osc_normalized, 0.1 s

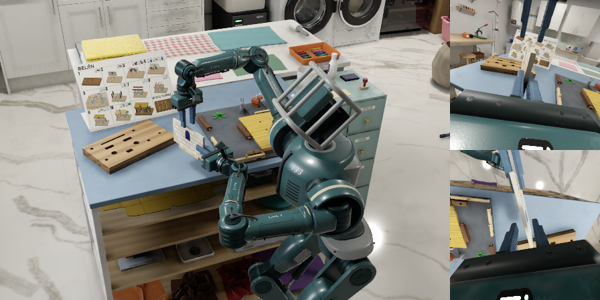R 428 -306 250, 0 1 -100, 86 50 0, 30. L 391 -242 176, 50 -86 0, -86 -50 -1, 7. Base. Camera 591 1349 1225, -15 -82 -55, -98 18 0

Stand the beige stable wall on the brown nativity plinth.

[0.002, 0.000, -0.042, 0.000, 0.000, 0.000, 0.45, 0.000, 0.000, 0.000, 0.000, 0.000, 0.000, 1.00, 0.000, 0.000, 0.000]
